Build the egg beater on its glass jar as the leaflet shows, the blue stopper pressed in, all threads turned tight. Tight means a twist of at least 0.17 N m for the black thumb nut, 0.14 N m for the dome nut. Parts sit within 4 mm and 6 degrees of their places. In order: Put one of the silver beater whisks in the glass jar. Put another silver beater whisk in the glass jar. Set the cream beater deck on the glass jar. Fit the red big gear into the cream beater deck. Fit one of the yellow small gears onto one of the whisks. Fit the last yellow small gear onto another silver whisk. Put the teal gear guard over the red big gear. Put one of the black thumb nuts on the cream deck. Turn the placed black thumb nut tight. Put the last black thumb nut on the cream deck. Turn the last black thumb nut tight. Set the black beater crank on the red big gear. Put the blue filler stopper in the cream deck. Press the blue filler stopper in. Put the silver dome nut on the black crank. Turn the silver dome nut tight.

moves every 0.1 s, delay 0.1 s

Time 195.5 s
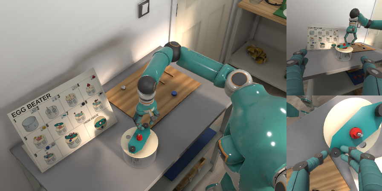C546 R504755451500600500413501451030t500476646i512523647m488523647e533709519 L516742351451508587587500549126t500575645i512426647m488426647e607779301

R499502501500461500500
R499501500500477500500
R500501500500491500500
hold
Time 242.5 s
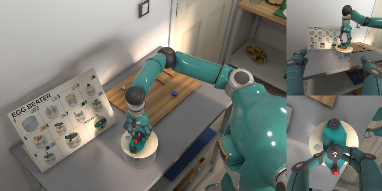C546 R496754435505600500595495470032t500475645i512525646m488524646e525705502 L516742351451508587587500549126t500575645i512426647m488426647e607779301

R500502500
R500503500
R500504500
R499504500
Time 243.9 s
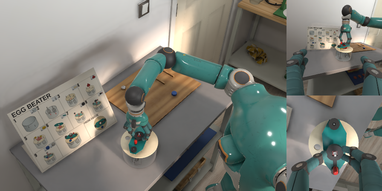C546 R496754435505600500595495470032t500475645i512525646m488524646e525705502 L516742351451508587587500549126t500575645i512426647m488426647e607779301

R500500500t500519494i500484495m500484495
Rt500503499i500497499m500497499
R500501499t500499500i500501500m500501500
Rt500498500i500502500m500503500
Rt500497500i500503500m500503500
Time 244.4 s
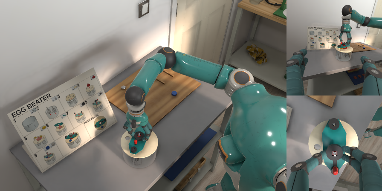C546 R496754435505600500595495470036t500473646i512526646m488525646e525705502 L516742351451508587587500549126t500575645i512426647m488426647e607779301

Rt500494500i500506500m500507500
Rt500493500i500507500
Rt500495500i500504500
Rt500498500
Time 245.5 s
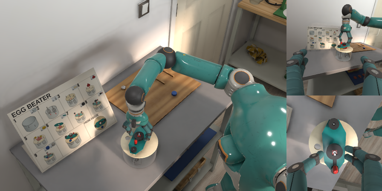C546 R496753435505600500595495470050t500466646i512533646m488533646e525704502 L516742351451508587587500549126t500575645i512426647m488426647e607779301

R500484500
R500491500
hold
hold
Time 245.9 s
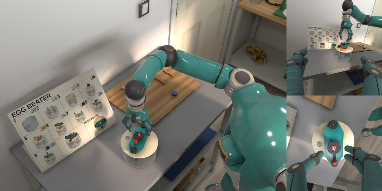C546 R496746435505600500595495470050t500466646i512533646m488533646e525701501 L516742351451508587587500549126t500575645i512426647m488426647e607779301

R504495509500499500500t500503500i500498500m500498500
R510489520500498500500t500505500i500496500m500495500
R516489532500496500500i500496500
R520493541500493500500t500504499
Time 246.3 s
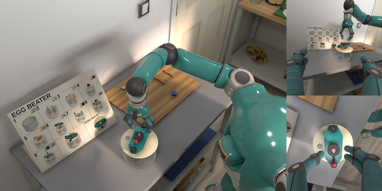C546 R498744439505600500596495471046t500468646i512532646m488531646e527700505 L516742351451508587587500549126t500575645i512426647m488426647e607779301

R522501545500490500500t500514496i500490498m500490498
R523508545500488500500t500505499i500497500m500497500
R523512544500487500500t500498501i500500501m500501501
R522512544500486501500m500505501
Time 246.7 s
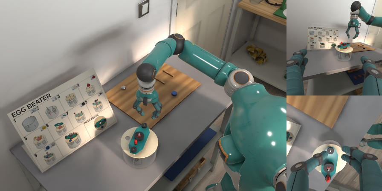C546 R507744457505600500599495485029t500478643i512525645m488523646e538700522 L516742351451508587587500549126t500575645i512426647m488426647e607779301

R522513545500486501500
R523512544500486500500i500501500
R523512544500485500500
R522512544500485501500
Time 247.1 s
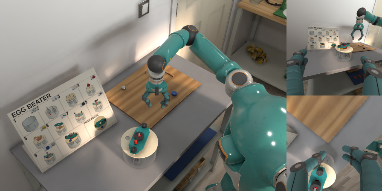C546 R516749476503600501600497505039t500471646i512528647m488528647e556699538 L516742351451508587587500549126t500575645i512426647m488426647e607779301

R522513544500486501500
R522513544500486500500
R523513545500485500500
R522513545500486501500
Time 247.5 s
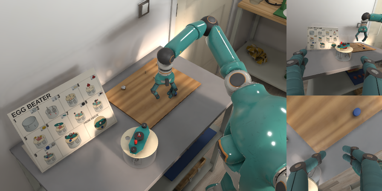C546 R526755496502600501596498527040t500471646i512528647m488528647e579692547 L516742351451508587587500549126t500575645i512426647m488426647e607779301

R522514543500488501500e548483499
R521518541500490501500
R518524537500491500500
R515528531500493500500
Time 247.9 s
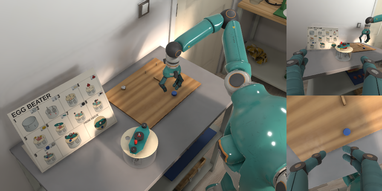C546 R535761514501600500590499544040t500471646i512528647m488528647e600684547 L516742351451508587587500549126t500575645i512426647m488426647e607779301

R511526522500496500500
R508521516
R505516510
R504511507
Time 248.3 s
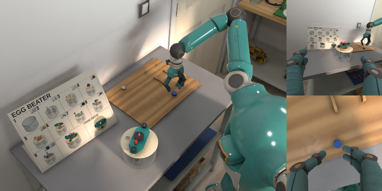C546 R541772524501600500587499550040t500471646i512528647m488528647e605681546 L516742351451508587587500549126t500575645i512426647m488426647e607779301

R502506504
hold
hold
hold
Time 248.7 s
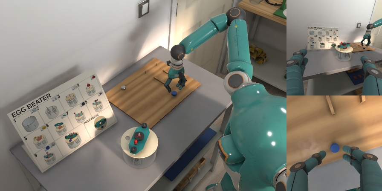C546 R542775527501600500587499549040t500471646i512528647m488528647e605681546 L516742351451508587587500549126t500575645i512426647m488426647e607779301

R500504499
R500509499
R500514500
R500515500
R500512500
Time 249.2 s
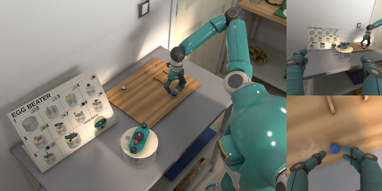C546 R542778526501600500587499550040t500471646i512528647m488528647e603682546 L516742351451508587587500549126t500575645i512426647m488426647e607779301

R500507500501500501500
R500505500
hold
R500502500
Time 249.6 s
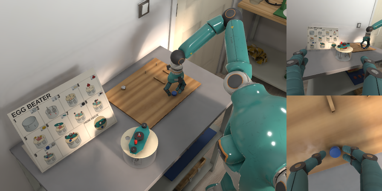C546 R542782526500600501587499549040t500471646i512528647m488528647e601683546 L516742351451508587587500549126t500575645i512426647m488426647e607779301

hold
hold
hold
Rt500505500i500495500m500495500
hold
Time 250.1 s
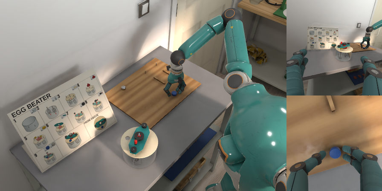C546 R542783526500600501587499549040t500471646i512528647m488528647e601683546 L516742351451508587587500549126t500575645i512426647m488426647e607779301

Rt500505500i500495500m500495500
Rt500505500i500495500m500495500
Rt500505500i500495500m500495500
Rt500505500i500495500m500495500
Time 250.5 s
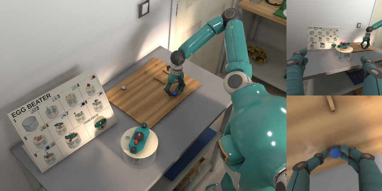C546 R542783526500600501587499549027t500478646i512522647m488522647e601683546 L516742351451508587587500549126t500575645i512426647m488426647e607779301

Rt500505500i500495500m500495500
Rt500502500i500495500m500495500
Rt500507497i500495498m500495498
Rt500521491i500484494m500485494
Rt500533481i500475488m500475488
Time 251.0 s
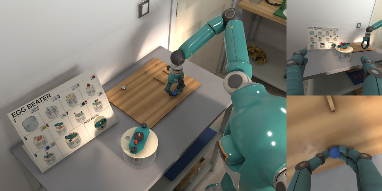C546 R542783526500600501587499549021t500480646i512518647m488518647e601683546 L516742351451508587587500549126t500575645i512426647m488426647e607779301

Rt500536478i500472486m500472486
R500497500i500471485m500471486
R500492500499500500500t500534480i500470485
R500489500t500533480
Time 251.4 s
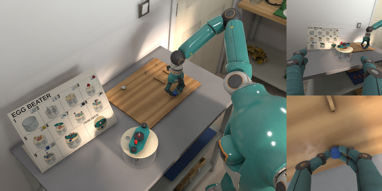C546 R542782526500600501587499549016t500484644i512518646m488518646e601683546 L516742351451508587587500549126t500575645i512426647m488426647e607779301

R500488500
R500491500500500499500
R500496500e503503501
Re502503502
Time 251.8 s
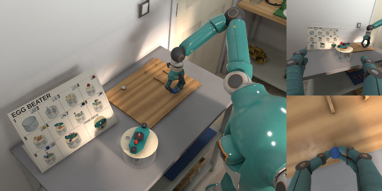C546 R542778526501600500587499549016t500484644i512517646m488518646e603681546 L516742351451508587587500549126t500575645i512426647m488426647e607779301

hold
hold
R500489499500499500500
R497476497500498500500
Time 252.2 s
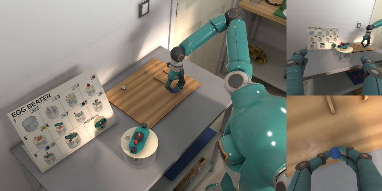C546 R542778526501600500587499549016t500484644i512517646m488518646e604682546 L516742351451508587587500549126t500575645i512426647m488426647e607779301

R490471486500496500500
R482473473500493500500
R475479463500491500500
R472486459500490500500
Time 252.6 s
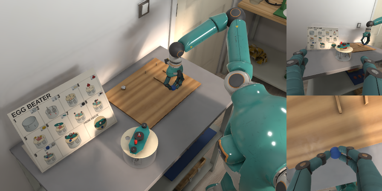C546 R538767520501600500584499555016t500484644i512517646m488518646e603682546 L517742351451508587587500549126t500575645i512426647m488426647e607779301

R471489458500489500500
R472490459500488500500
R472490458499488500500
R472490458500489500500
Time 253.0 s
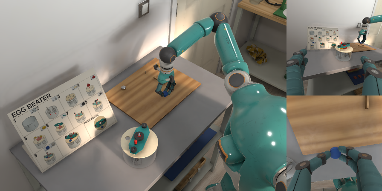C546 R526761503501600501574499568016t500484644i512517646m488518646e584690548 L516742351451508587587500549126t500575645i512426647m488426647e607779301

R471490458500489500500
R471490458500489500500e448515481
R472489458500489501500e453510476
R472489458500489501500
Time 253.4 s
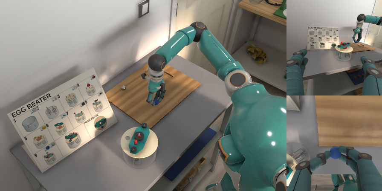C546 R513757485501600500561499579016t500484644i512517646m488518646e561699542 L516742351451508587587500549126t500575645i512426647m488426647e607779301

R472490458500489500500
R472489458500488500500
R472489458500488501500
R472490459500489501500
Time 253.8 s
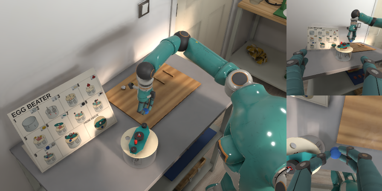C546 R501752466501600501547499588016t500484644i512517646m488518646e542703528 L516742351451508587587500549126t500575645i512426647m488426647e607779301

R472490458500489500500
R472492460500490500500
R476501465500491501500
R482511473499493501500
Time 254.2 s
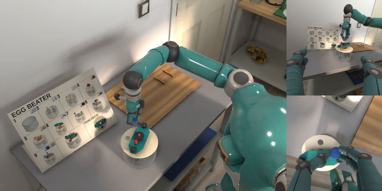C546 R489748448501600501532499595016t500484644i512517646m488518646e529704509 L516742351451508587587500549126t500575645i512426647m488426647e607779301

R490517485499496501500t500532481m500470485
R495519494500498501500
R499516499
R500512500
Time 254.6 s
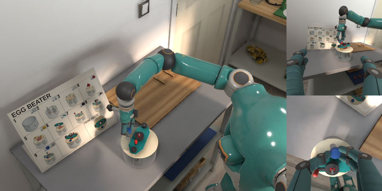C546 R484754441500600501525499597016t500484644i512517646m488518646e525707502 L516742351451508587587500549126t500575645i512426647m488426647e607779301

R500506501
hold
hold
hold
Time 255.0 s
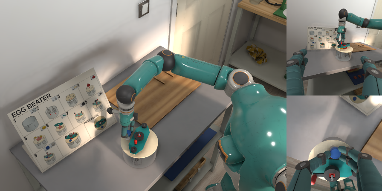C546 R484757441500600501525499597016t500484644i512517646m488518646e525709502 L516742351451508587587500549126t500575645i512426647m488426647e607779301

hold
R500502499
R500503499
R500505499
R501505500
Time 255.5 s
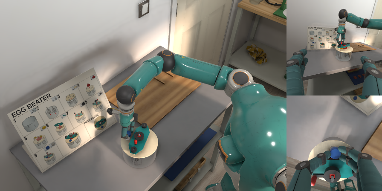C546 R484758440500600501525500597016t500484644i512517646m488518646e525709502 L516742351451508587587500549126t500575645i512426647m488426647e607779301

R501505500
R500504500
R500505500
R500505500
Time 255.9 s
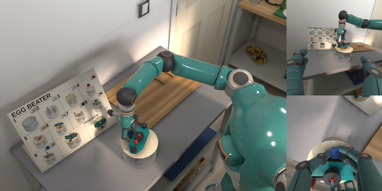C546 R484760440500600501525500597016t500484644i512517646m488518646e525710502 L516742351451508587587500549126t500575645i512426647m488426647e607779301

R500505500
R500506500
R500500500
hold
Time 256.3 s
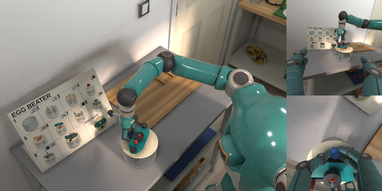C546 R484761440499600501525500597016t500484644i512517646m488517646e525710503 L517742351451508587587500549126t500575645i512426647m488426647e607779301

hold
hold
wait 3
R499499500
hold
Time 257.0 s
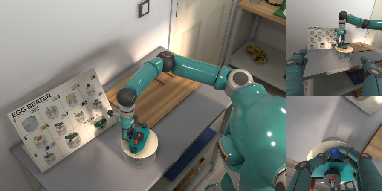C546 R484761440500600501525500597016t500484644i512517646m488517646e525710502 L516742351451508587587500549126t500575645i512426647m488426647e607779301

R499500500
R500503501
R500505501
R500506500
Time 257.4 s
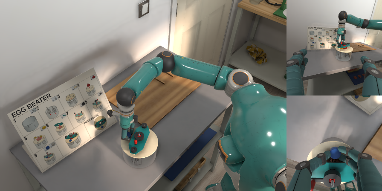C546 R484761440499600501525500597016t500484644i512517646m488517646e525710502 L516742351451508587587500549126t500575645i512426647m488426647e607779301

R500507500
R500500500t500532482i500470484
R500500501
hold
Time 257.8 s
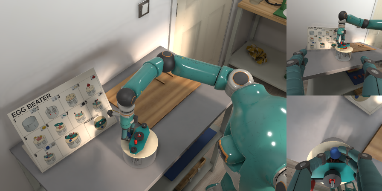C546 R484761440499600501525499597016t500484644i512517646m488517646e525710502 L517742351451508587587500549126t500575645i512426647m488426647e607779301

hold
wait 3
R500499500
hold
R500501500
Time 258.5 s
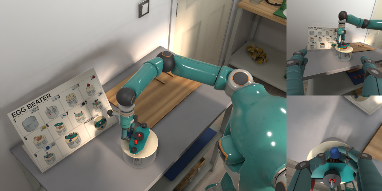C546 R484761441500600501525499597016t500484644i512517646m488517646e525710503 L516742351451508587587500549126t500575645i512426647m488426647e607779301

R500503501
R500505501
R500507501
R500508500
R500500500
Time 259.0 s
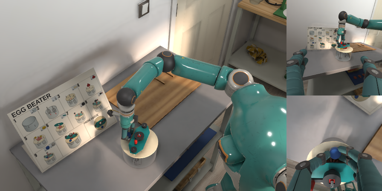C546 R484761441499600500525500597016t500483644i512517646m488517646e525710503 L517742351451508587587500549126t500575645i512426647m488426647e607779301

hold
hold
hold
hold
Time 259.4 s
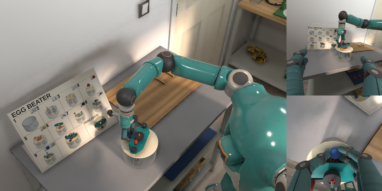C546 R484761441500600501525499597016t500483644i512517646m488517646e525710503 L516742351451508587587500549126t500575645i512426647m488426647e607779301

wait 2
R500499500 L500500500
hold
R499501499
R499503499
R500505499
R500507500
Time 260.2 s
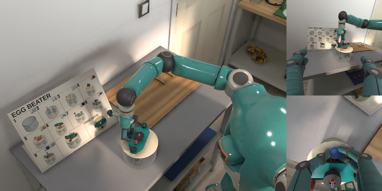C546 R484761440499600501525500597016t500483644i512517646m488517646e525710502 L516742351451508587587500549126t500575645i512426647m488426647e607779301

R500508500
R500500500
L499500500
hold
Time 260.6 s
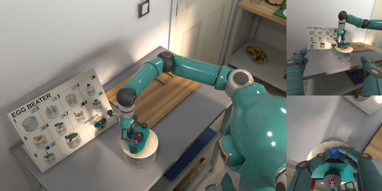C546 R484761440500600501525499597016t500483645i512516646m488517646e525710502 L516742351451508587587500549126t500575645i512426647m488426647e607779301

hold
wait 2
R500498500
R500496500
hold
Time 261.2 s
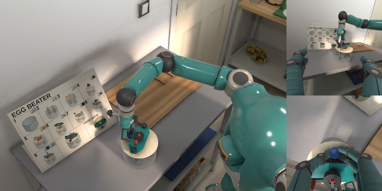C546 R484761440500600501525499597016t500483645i512516646m488517646e525710502 L516742351451508587587500549126t500575645i512426647m488426647e607779301

hold
hold
R500499500
R500498500500499501500
hold
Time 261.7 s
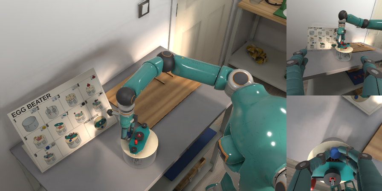C546 R484760440500600501525500597016t500483645i512516646m488517646e525710502 L516742351451508587587500549126t500575645i512426647m488426647e607779301

R500499500
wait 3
R500501500
R500502499
R501504499
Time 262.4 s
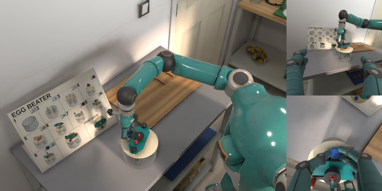C546 R484759440499600501524500597016t500483645i512516646m488517646e525710502 L516742351451508587587500549126t500575645i512426647m488426647e607779301

R501505500
R500506500
R500506500
R500506500499500500500
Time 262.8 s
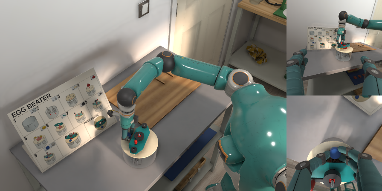C546 R484761440499600501524500597016t500483645i512516646m488517646e525710503 L516742351451508587587500549126t500575645i512426647m488426647e607779301

R500507500
R500500500500500500500
hold
hold
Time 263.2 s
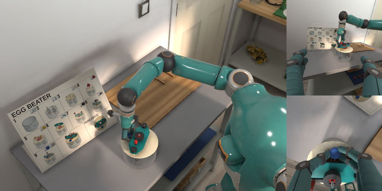C546 R484761440498600500524500597016t500483645i512516646m488517645e525711503 L517742351451508587587500549126t500575645i512426647m488426647e607779301

hold
hold
hold
R500500500
R500499500
